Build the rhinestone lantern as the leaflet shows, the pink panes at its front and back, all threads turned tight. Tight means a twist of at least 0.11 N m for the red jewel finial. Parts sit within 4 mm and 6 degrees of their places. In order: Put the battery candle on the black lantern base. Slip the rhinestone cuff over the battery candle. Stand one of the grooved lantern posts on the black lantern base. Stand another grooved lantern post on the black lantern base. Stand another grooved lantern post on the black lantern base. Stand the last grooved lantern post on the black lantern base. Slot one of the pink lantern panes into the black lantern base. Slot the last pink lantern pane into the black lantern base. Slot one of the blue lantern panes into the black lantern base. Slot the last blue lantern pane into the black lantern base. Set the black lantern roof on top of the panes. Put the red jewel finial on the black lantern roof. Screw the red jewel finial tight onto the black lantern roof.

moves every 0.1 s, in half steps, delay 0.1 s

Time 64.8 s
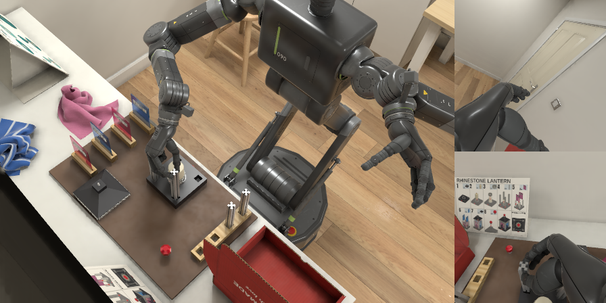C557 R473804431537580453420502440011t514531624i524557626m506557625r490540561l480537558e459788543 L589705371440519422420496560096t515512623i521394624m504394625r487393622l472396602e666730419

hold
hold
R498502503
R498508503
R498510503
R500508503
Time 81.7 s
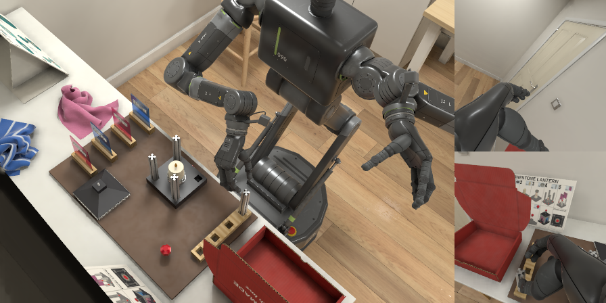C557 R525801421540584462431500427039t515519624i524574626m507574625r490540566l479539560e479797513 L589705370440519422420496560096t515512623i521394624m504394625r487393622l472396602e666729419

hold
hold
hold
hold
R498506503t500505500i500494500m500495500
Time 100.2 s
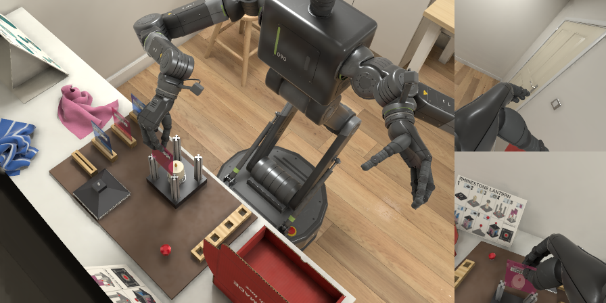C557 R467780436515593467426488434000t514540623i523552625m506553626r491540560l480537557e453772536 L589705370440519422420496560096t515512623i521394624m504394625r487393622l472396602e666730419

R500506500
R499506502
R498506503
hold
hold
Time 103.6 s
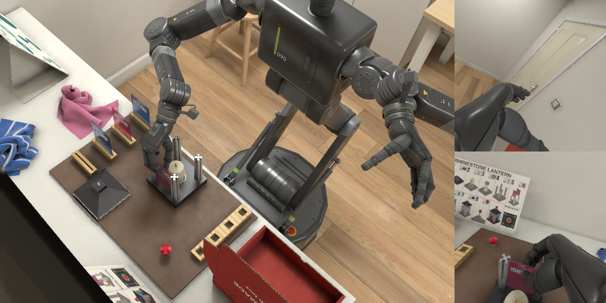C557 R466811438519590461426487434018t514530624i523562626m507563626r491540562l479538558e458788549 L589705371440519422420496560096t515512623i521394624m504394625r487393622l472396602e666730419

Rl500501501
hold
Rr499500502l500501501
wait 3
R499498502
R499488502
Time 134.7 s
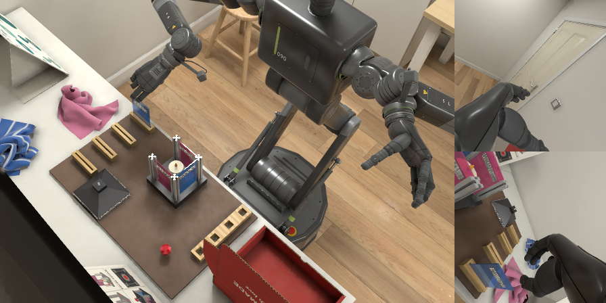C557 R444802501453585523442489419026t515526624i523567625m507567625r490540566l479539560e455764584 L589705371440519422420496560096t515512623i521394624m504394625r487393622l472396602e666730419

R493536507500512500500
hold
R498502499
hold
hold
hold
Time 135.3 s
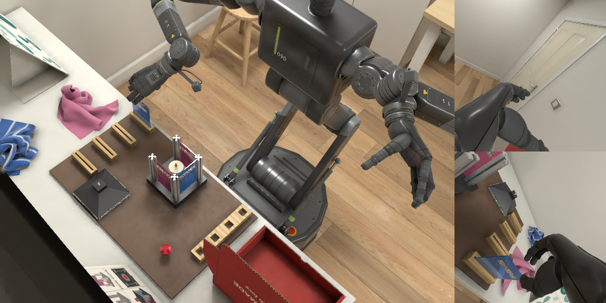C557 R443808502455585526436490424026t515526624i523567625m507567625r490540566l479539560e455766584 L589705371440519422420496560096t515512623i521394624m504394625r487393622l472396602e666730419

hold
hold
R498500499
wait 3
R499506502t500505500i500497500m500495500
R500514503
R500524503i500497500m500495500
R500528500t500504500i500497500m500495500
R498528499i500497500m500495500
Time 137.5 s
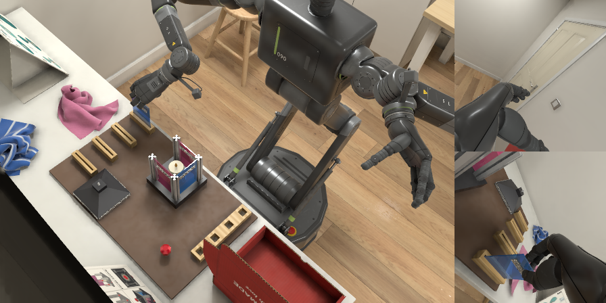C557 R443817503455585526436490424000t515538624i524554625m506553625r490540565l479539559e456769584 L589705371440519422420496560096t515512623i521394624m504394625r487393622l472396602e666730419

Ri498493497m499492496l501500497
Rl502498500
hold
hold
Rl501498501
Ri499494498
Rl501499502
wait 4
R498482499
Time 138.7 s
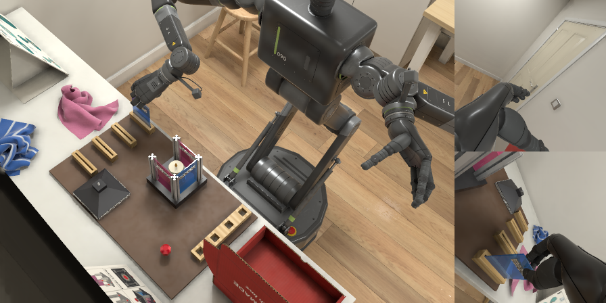C557 R443817503455585526436490424000t515539624i523554625m506553625r491540563l481536560e456769584 L589705371440519422420496560096t515512623i521394624m504394625r487393622l472396602e666730419

R500464500
R500442500500496500500
R499432502500490500500
R500426500500480500500
R501428498501470498500
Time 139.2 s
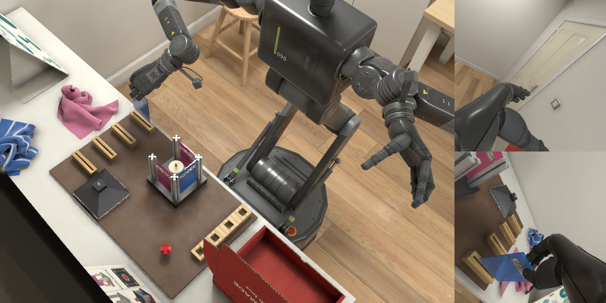C557 R443803503453585523442490419000t515540624i523554625m506552625r491540563l481536560e456763587 L589705371440519422420496560096t515512623i521394624m504394625r487393622l472396602e666730419

R502430497501464498500
R503432495500462500500
R504432491498460499500
R505432489500460497500
R507434483500460497500
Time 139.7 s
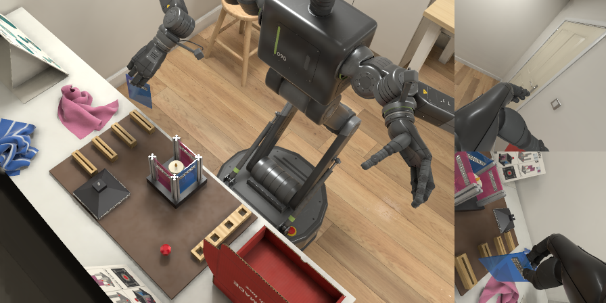C557 R444785500449586506472490404000t515540624i523554625m506552625r491540563l481536560e460751597 L589705371440519422420496560096t515512623i521394624m504394625r487393622l472396602e666730419

R509436477501462498500
R511440471501462498500
R515446464500460497500
R518454457498460499500
R522462452498462499500e480500466
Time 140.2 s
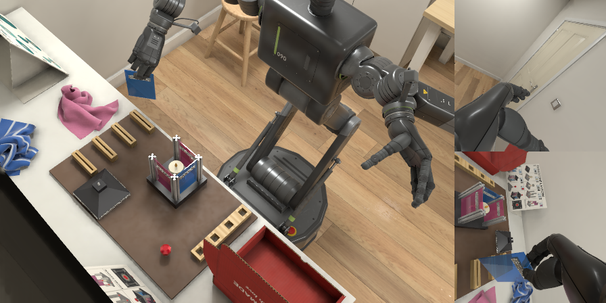C557 R448771492451586489507491401000t515540624i523554625m506552625r491540563l481536560e459749596 L589705371440519422420496560096t515512623i521394624m504394625r487393622l472396602e666730419

R524474446501462498500
R524484441501462498500
R526496440500460497500
R524502441498460499500
R527506441498460499500
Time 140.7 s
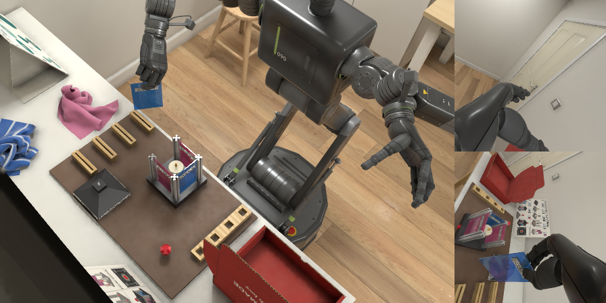C557 R455767477458587473540491409000t515540624i523554625m506552625r491540563l481536560e452752583 L589705371440519422420496560096t515512623i521394624m504394625r487393622l472396602e666730419

R527508441501462498500
R526510440501462498500
R524514441498462499500
R522520445498464499500
R521526449498466499500
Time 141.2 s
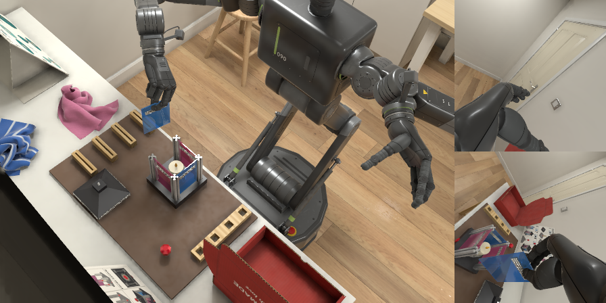C557 R463771461471587460568490428000t515540624i523554625m506552625r491540563l481536560e448757567 L589705371440519422420496560096t515512623i521394624m504394625r487393622l472396602e666730419

R517532463500476500500
R511534478500488500500
R503520492500496500500
R500506500
R499500502
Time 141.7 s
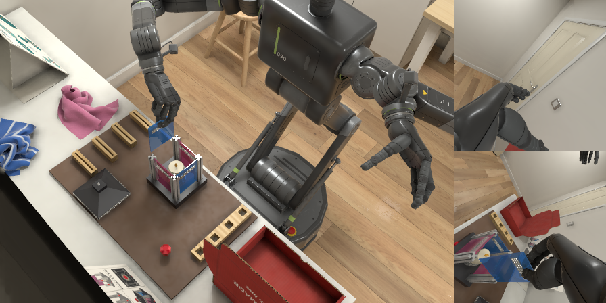C557 R465777455476587457576490436000t515540624i523554625m506552625r491540563l481536560e448761561 L589705371440519422420496560096t515512623i521394624m504394625r487393622l472396602e666730419

hold
hold
R500502497502496497500
R499504494505492493500
R500504493505492493500
R500502493505494496500e498494486
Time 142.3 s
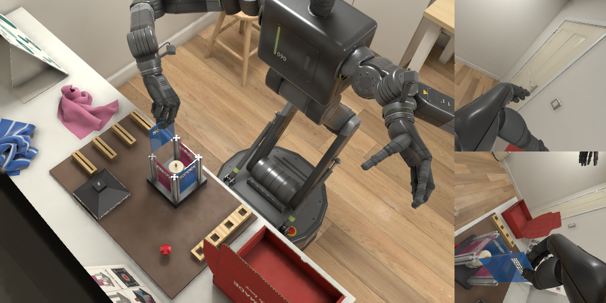C557 R466778454480589459579489439000t515540624i523554625m506552625r491540563l481536560e448762558 L589705371440519422420496560096t515512623i521394624m504394625r487393622l472396602e666730419

R500502497505496496500
R498502499502496497500
R500502500
R500502500500500500500
R499504502
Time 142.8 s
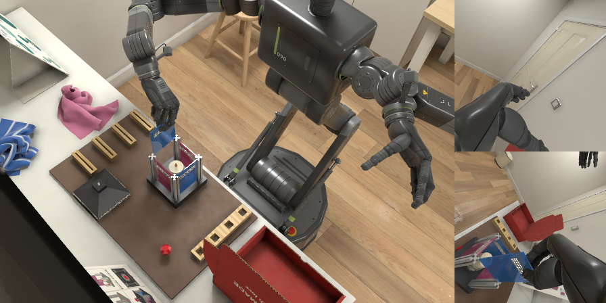C557 R466779453483590460580489441000t515540624i523554625m506552625r491540563l481536560e448761557 L589705371440519422420496560096t515512623i521394624m504394625r487393622l472396602e666730419

R499506502
R496506499
R495504497
R497506498
R498508499
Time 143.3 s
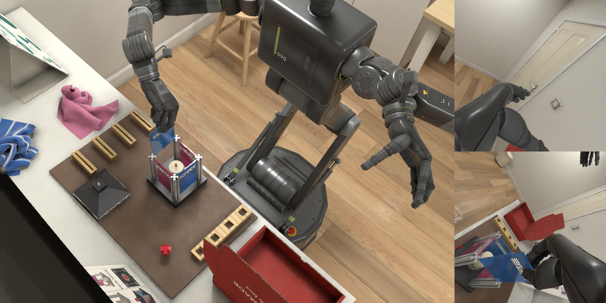C557 R465781453483590460580489441000t515540624i523554625m506552625r491540563l481536560e448762557 L589705371440519422420496560096t515512623i521394624m504394625r487393622l472396602e666730419

R499508502
R500506503
hold
hold
hold
hold
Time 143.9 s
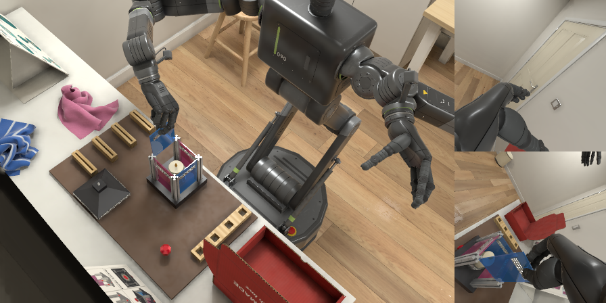C557 R466782453483590460580489441000t515540624i523554625m506552625r491540563l481536560e448763557 L589705371440519422420496560096t515512623i521394624m504394625r487393622l472396602e666730419

hold
R499498502
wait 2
R501506506497500500500
R503514510493500503500
R502524514490500503500
R502530514489500505500
R502540511
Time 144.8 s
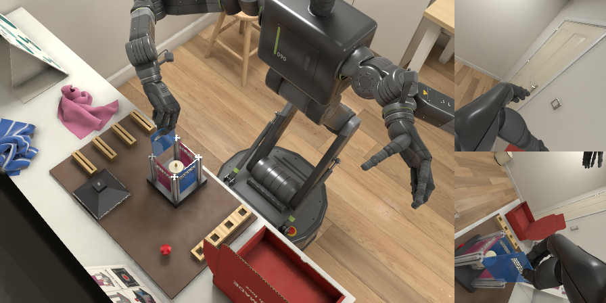C557 R466787455481587455580487441000t515540624i523554625m506552625r491540563l481536560e449765562 L589705371440519422420496560096t515512623i521394624m504394625r487393622l472396602e666730419

R501548506497500500500
R500556500
R498560499
R500560500
R499556502
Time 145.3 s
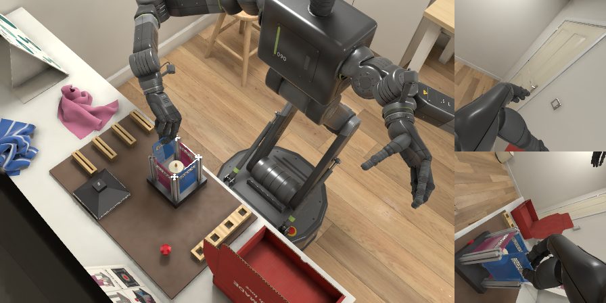C557 R466801455481587454580487442000t515540624i523554625m506552625r491540563l481536560e452771565 L589705371440519422420496560096t515512623i521394624m504394625r487393622l472396602e666730419

R499550502
R499540502
R500528500e502504501
R497516500
R497510500
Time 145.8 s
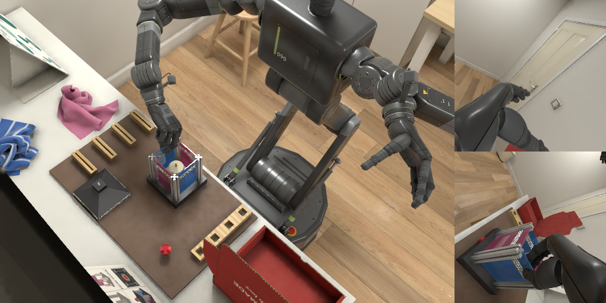C557 R466810455481587454580487442000t515540624i523554625m506552625r491540563l481536560e453774566 L589705371440519422420496560096t515512623i521394624m504394625r487393622l472396602e666730419

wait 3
Rt501507498i499497499m500496498l500499501
Rt500501500i500499500m500499500l500501500
Rt500499500i500501500m500501500l500501500
Rt500499500i500502500m500502500
Rt500498500i500503500m500502500l501500500
Rt500498500i500503500m500503500
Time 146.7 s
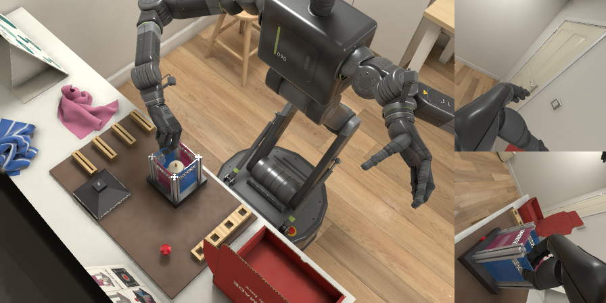C557 R466811455481587454580487442003t515537624i523555625m506554626r491540563l480536560e453774566 L589705371440519422420496560096t515512623i521394624m504394625r487393622l472396602e666730419

Rt500492500i500508500m500510500r500500501l500501500
Rt500486500i500513500m500515500r500500502l499501500
Rt500482500i501517500m500518500l499502500
Rt500482500i501518500m500517500
Rt500489500r499500501
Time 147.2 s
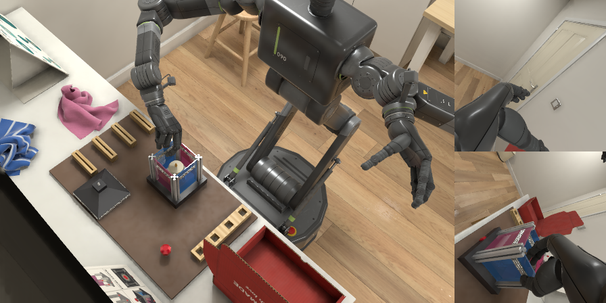C557 R466811455481587454580487442037t515521624i524572625m506573626r491540565l479538559e453774566 L589705371440519422420496560096t515512623i521394624m504394625r487393622l472396602e666730419

Rt500494500i500506500l500501500
hold
hold
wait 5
R499498502
R499486502
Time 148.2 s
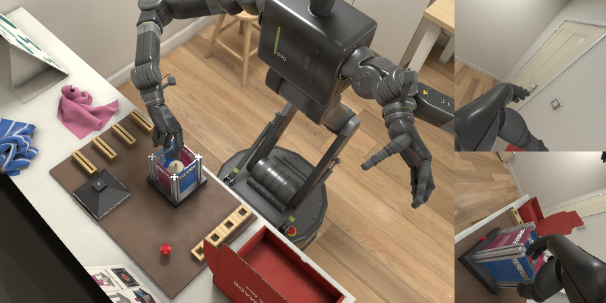C557 R466811455481587454580487442054t515512624i524581625m506581626r490540566l479539559e453774566 L589705371440519422420496560096t515512623i521394624m504394625r487393622l472396602e666730419

R499468502
R496446499500508493500
R491428496502520484500
R478422489505534476500
R461430482506542470500
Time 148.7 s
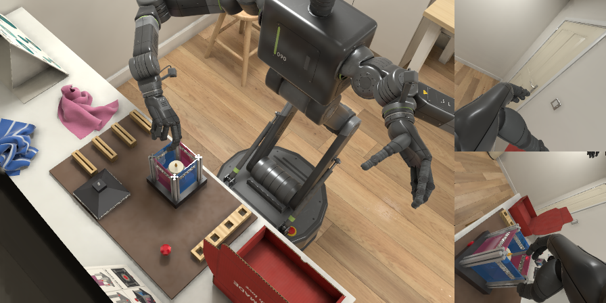C557 R464797454483589458570481431054t515512624i524581625m506581626r490540566l479539559e451770565 L589705371440519422420496560096t515512623i521394624m504394625r487393622l472396602e666730419

R444448475507546466500
R432470471507546466500
R426488470508546469500
R424502468508546469500
R426512470506546467500e496496470
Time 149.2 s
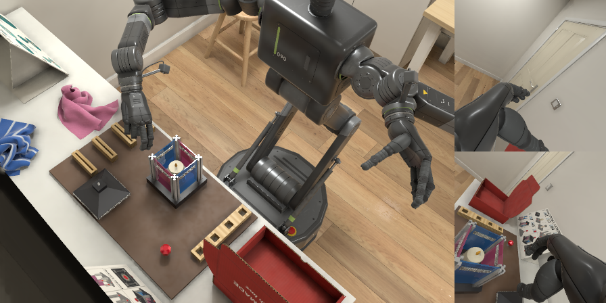C557 R448791447496595469529471409054t515512624i524581625m506581626r490540566l479539559e450767558 L589705371440519422420496560096t515512623i521394624m504394625r487393622l472396602e666730419

R426520470506546467500
R428526471506546467500
R429530472506546467500
R432538474508546469500
R436544477508546469500
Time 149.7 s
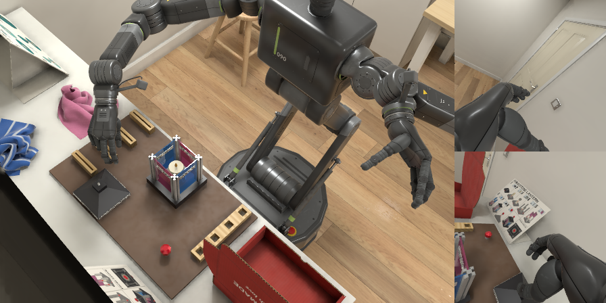C557 R430798440514595473482476405054t515512624i524581625m506581626r490540566l479539559e450768549 L589705371440519422420496560096t515512623i521394624m504394625r487393622l472396602e666730419

R440552477508548469500
R447560482508548469500
R457566484508546469500
R466572489506544470500
R477568494505536476500
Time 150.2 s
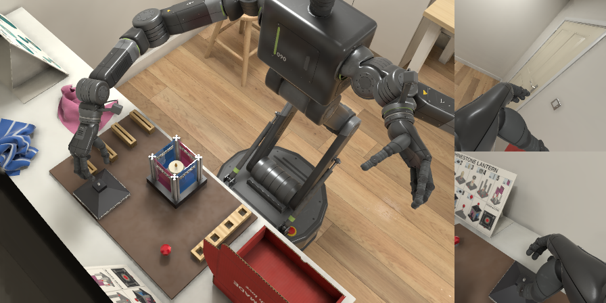C557 R418813434530591471440494420054t515512624i524581625m506581626r490540566l479539559e452772539 L589705370440519422420496560096t515512623i521394624m504394625r487393622l472396602e666730419

R487558498503524485500
R494540501503512492500
hold
hold
hold
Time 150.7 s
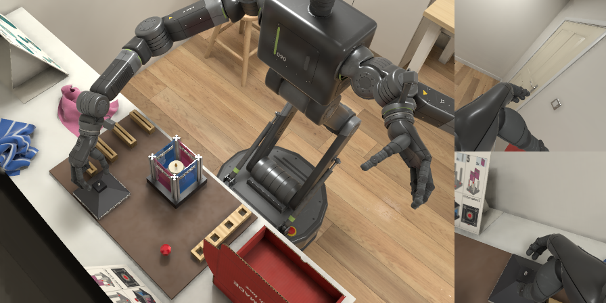C557 R417822434533589469431500427054t515512624i524581625m506581626r490540566l479539559e454775536 L589705370440519422420496560096t515512623i521394624m504394625r487393622l472396602e666730419

hold
R499506504t500505500i500497500m500497500
R499514504t500507500i500495500m500494500e500500503
R499524504500502500500i500495500
R499528502t500505500i500495500m500494500
R500530503t500504500i500495500m500494500
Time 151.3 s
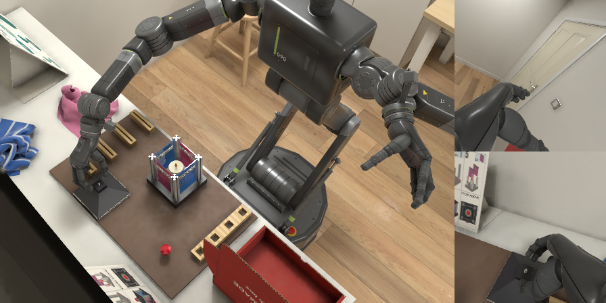C557 R416827434533589469431500428041t515519624i524576625m506574626r490540566l479539559e454776536 L589705370440519422420496560096t515512623i521394624m504394625r487393622l472396602e666730419

R500526503t500504500i500495500m500494500
R500518500t500504500i500495500m500494500
R500510500t500504500i500495500m500499500
Rt500505500i500495500
Rt500499500i500495500
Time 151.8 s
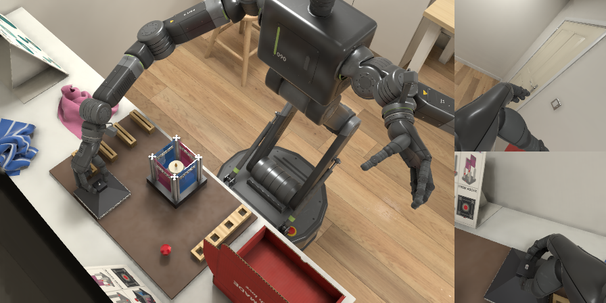C557 R417831434533589469431500428030t515524625i524568626m506569626r490540566l479539559e456778535 L589705370440519422420496560096t515512623i521394624m504394625r487393622l472396602e666730419

Rt500505499i500498499m500496499
Rt501514496i499494498m500492497r500501498l500500498
Rt502523493i498491497m500489496r500500497
Rt502524493i498489497m500489496l501500497
Rr500500497
Rm499489496r500500497l501501497
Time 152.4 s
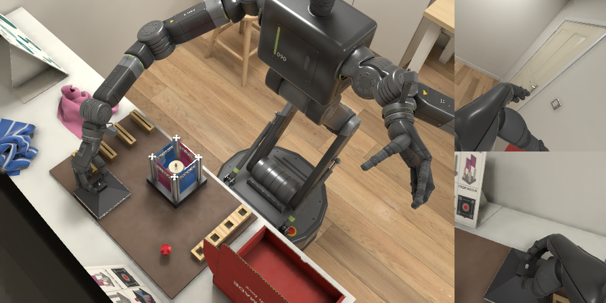C557 R417831434533589469431500428027t515525624i523567625m507567625r490540563l479539557e456778535 L589705370440519422420496560096t515512623i521394624m504394625r487393622l472396602e666730419

hold
Rr500500498l502499501
Rl501499502
Rl501499502
Rl501499502
hold
Rl502499502
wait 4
R499480502
